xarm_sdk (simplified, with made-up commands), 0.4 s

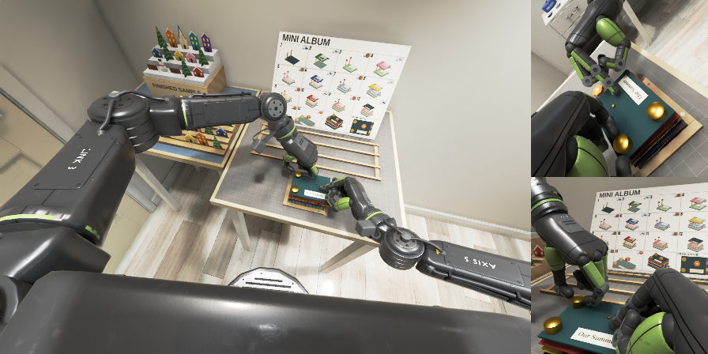R 378 -135 63, 38 65 -66, 91 -17 37, 0, tips 21 44 80, 17 50 125, 6 44 74, -10 40 66, -22 39 60. L 434 -64 56, 1 0 -100, 36 93 0, 12, tips 18 -28 106, 18 -66 108, 7 -43 74, -10 -40 66, -21 -39 60. Base. Head 5 57. Camera 91 4 547, 55 5 -84, 9 -100 0
right.set_servo_cartesian([378.0, -134.6, 63.2, 150.8, -41.2, 99.9])
right.set_gripper_position(0)
right.move_thumb(20.8, 44.1, 80.2)
right.move_index(16.8, 50.3, 125.2)
right.move_middle(6.1, 43.6, 74.1)
right.move_ring(-9.9, 40.1, 65.9)
right.move_little(-21.9, 38.8, 59.7)
left.set_servo_cartesian([434.2, -64.0, 56.1, 179.9, 0.4, 158.9])
left.set_gripper_position(102)
left.move_thumb(17.7, -28.1, 106.2)
left.move_index(17.7, -66.2, 108.0)
left.move_middle(6.6, -43.2, 74.0)
left.move_ring(-9.6, -39.9, 66.3)
left.move_little(-21.0, -38.7, 59.8)
base.move(0.0, 0.0, 0.0)
head.move(4.9, 56.6)

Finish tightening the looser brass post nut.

right.set_servo_cartesian([378.4, -135.3, 60.6, 151.2, -41.1, 99.5])
right.move_thumb(20.8, 44.3, 80.3)
right.move_index(15.8, 54.7, 125.7)
right.move_middle(6.1, 43.6, 74.0)
right.move_ring(-9.9, 40.1, 65.8)
right.move_little(-22.1, 38.7, 60.0)
left.set_servo_cartesian([434.4, -63.9, 56.0, 179.8, 0.3, 158.9])
left.set_gripper_position(62)
left.move_thumb(17.8, -32.3, 106.3)
left.move_index(17.5, -66.0, 107.2)
left.move_middle(6.6, -43.3, 73.5)
left.move_ring(-9.6, -40.0, 66.3)
left.move_little(-20.7, -38.6, 59.8)
